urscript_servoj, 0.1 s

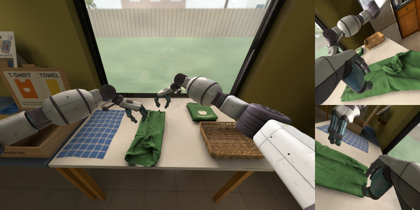R joints 104 24 -73 60 100 -63 -46, 917 -39 97, 1 4 -100, 29 96 4, 38, tips 21 29 153, 30 87 155, 6 87 154. L joints 100 49 -76 93 116 -56 -54, 742 120 107, 0 -21 -98, -10 97 -21, 30, tips 21 -33 153, 30 -83 154, 6 -83 154. Torso joints 412. Base. Head 0 35. Camera 232 0 581, 82 0 -57, 0 -100 0
servoj([1.8167, 0.4253, -1.2677, 1.0495, 1.7427, -1.1031, -0.8032]) # right
rq_move(174) # right
set_thumb([0.021, 0.029, 0.153]) # right
set_index([0.030, 0.087, 0.155]) # right
set_middle([0.006, 0.087, 0.154]) # right
servoj([1.7395, 0.8594, -1.3226, 1.6208, 2.0217, -0.9835, -0.9414]) # left
rq_move(191) # left
set_thumb([0.021, -0.033, 0.153]) # left
set_index([0.030, -0.083, 0.154]) # left
set_middle([0.006, -0.083, 0.154]) # left
set_torso([0.412])
set_base([0.000, 0.000, 0.0000])
set_head([-0.0002, 0.6093])

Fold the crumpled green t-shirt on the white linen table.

servoj([1.7977, 0.4443, -1.2548, 1.0680, 1.7472, -1.0755, -0.8018]) # right
rq_move(173) # right
set_index([0.030, 0.088, 0.155]) # right
set_middle([0.006, 0.088, 0.154]) # right
servoj([1.7621, 0.7779, -1.3246, 1.4769, 2.0097, -1.0052, -0.9634]) # left
set_index([0.030, -0.084, 0.154]) # left
set_base([0.000, 0.000, -0.0001])
